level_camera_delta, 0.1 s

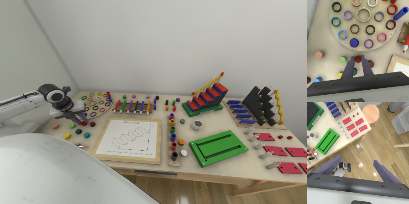R 492 168 -56, 12 99 12, 72 0 -69, 128. L -418 502 363, -8 98 19, 92 0 39, 26. Base. Head 29 43. Camera 1276, 0 68 73, 100 0 0

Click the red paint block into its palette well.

L500496500500500500474 B500500500 E499500
